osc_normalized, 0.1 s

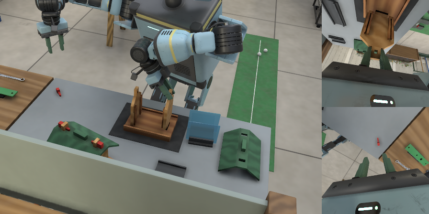R 464 -346 241, 0 1 -100, 91 -42 0, 40. L 397 176 195, -15 57 -81, -97 -26 0, 24. Base. Camera 1330 632 1022, -67 -35 -65, -51 86 6

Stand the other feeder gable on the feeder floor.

[0.000, 0.000, 0.000, 0.000, 0.000, 0.000, 0.28, -0.002, 0.000, -0.015, 0.000, 0.000, 0.000, 1.00, 0.000, 0.000, 0.000]
